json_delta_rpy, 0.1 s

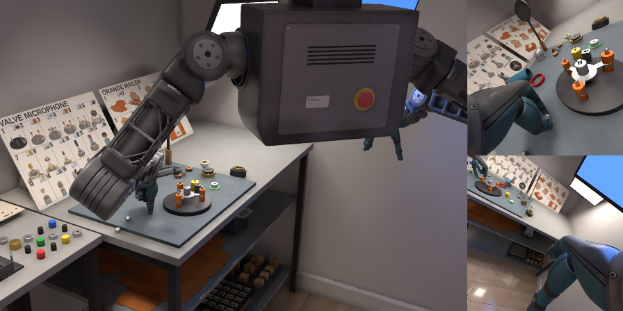R 330 -418 168, 0 0 -100, 86 50 1, 96, tips 15 -12 123, 21 106 124, 4 106 125, -13 107 122. L 391 319 28, 0 0 -100, -100 1 0, 3, tips 15 -35 125, 15 -61 126, 6 -44 74, -10 -40 66. Base. Camera -975 498 738, 89 -28 -37, -29 -96 3

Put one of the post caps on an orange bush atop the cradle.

{"left": {"grip": 0.01, "thumb": {"thumb_x": 0.0, "thumb_y": -2.1, "thumb_z": -1.0}, "index": {"index_x": 0.0, "index_y": 1.4, "index_z": -0.2}}}
